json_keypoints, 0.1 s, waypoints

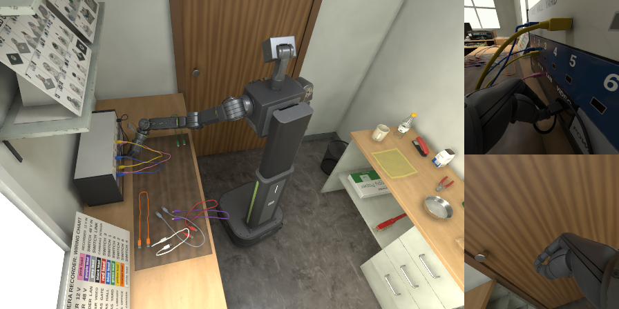R 500 -182 201, 56 74 -37, 76 -64 -12, 0, tips 10 36 103, 16 43 105, 5 36 58, -8 35 51, -18 33 46. L 367 714 59, 18 62 -77, 96 -27 0, 0, tips 12 -32 106, 14 -44 106, 5 -37 55, -9 -34 50, -18 -34 45. Base. Camera -759 769 1282, 53 -37 -76, -49 -87 8
{"right": {"points": [432.0, -270.5, 245.6, 492.2, -175.7, 202.1, 507.4, -188.5, 199.8], "thumb": [9.9, 35.7, 103.4], "index": [16.4, 42.7, 105.4], "middle": [5.5, 36.4, 57.7], "ring": [-8.2, 34.9, 51.3], "little": [-18.3, 33.3, 46.5]}, "left": {"points": [345.5, 639.9, 150.6, 376.2, 711.3, 58.6, 357.0, 716.8, 58.6], "thumb": [12.4, -32.4, 105.5], "index": [13.7, -44.2, 105.8], "middle": [5.3, -36.7, 55.5], "ring": [-8.5, -33.7, 49.9], "little": [-18.1, -33.8, 44.6]}, "base": [0.0, 0.0, 0.000]}

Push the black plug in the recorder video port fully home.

{"right": {"points": [431.8, -269.7, 245.1, 492.6, -175.1, 202.0, 507.7, -187.9, 199.8], "thumb": [11.0, 38.0, 102.5], "index": [17.0, 39.8, 104.4], "middle": [5.4, 36.4, 57.6], "ring": [-8.2, 35.0, 51.2], "little": [-17.9, 33.3, 47.0]}, "left": {"points": [347.3, 646.3, 151.2, 378.2, 717.9, 59.4, 359.0, 723.4, 59.5], "thumb": [14.3, -51.4, 98.5], "index": [17.7, -25.3, 97.8], "middle": [5.3, -37.2, 53.6], "ring": [-8.5, -34.7, 47.9], "little": [-18.0, -34.7, 42.9]}, "base": [0.0, 0.2, 0.000]}
